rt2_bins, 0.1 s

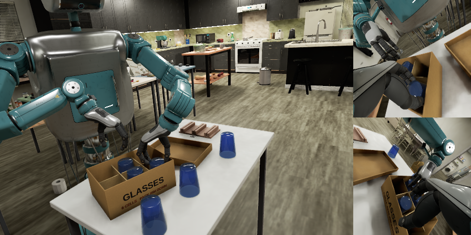R 378 -40 153, 0 0 -100, 82 57 0, 64, tips 15 8 125, 22 87 126, 4 86 126. L 492 56 101, 2 1 -100, 70 71 2, 46, tips 16 -15 124, 21 -74 125, 4 -77 125. Base. Camera 1121 -294 498, -77 55 -33, 60 79 -8

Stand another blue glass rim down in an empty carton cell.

0 128 128 128 128 128 128 70 128 128 128 128 128 128 128 128 128 128 128 133 128 128 128 127 128 129 128 128 127 128 128 127 128 128 128 128
